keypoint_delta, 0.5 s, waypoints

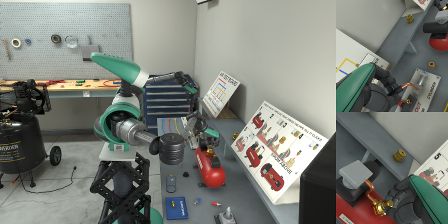R 239 615 1044, 4 100 1, 97 -4 23, 7, tips 15 35 124, 24 57 126, 6 56 125, -10 43 56, -22 42 51. L 170 515 1483, 1 100 0, -89 1 45, 8, tips 15 -35 124, 23 -58 125, 6 -58 125, -10 -43 56, -22 -42 51. Base. Camera 818, 0 37 93, 100 0 0

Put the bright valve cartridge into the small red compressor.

R500507499506500502493501499t502507498i498494498m500498499r500500500l500500500 L500500500507500496492500504t501487496i499507497m499506498r500500500l500500500 B500500500
